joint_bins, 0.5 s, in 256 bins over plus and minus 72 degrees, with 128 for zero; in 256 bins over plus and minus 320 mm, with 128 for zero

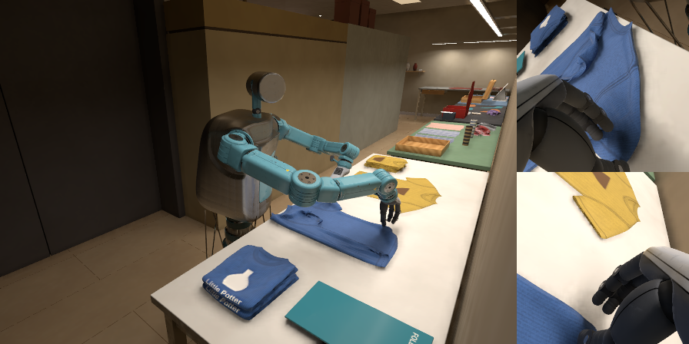R joints 83 21 -73 61 84 -57 -24, 652 -81 844, 0 0 -100, 54 84 0, 30, tips 15 25 124, 21 70 125, 4 70 125. L joints 66 40 -61 103 95 -79 -57, 432 116 835, 0 1 -100, 35 94 1, 35, tips 15 -22 124, 21 -72 126, 4 -72 125. Torso joints 229. Base. Camera 515 -1187 1413, -31 89 -34, 95 32 -1

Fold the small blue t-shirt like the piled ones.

124 125 128 121 128 132 122 89 128 128 128 128 128 128 128 128 128 125 127 127 126 126 131 125 95 128 128 128 128 128 128 128 128 128 128 128 128 128
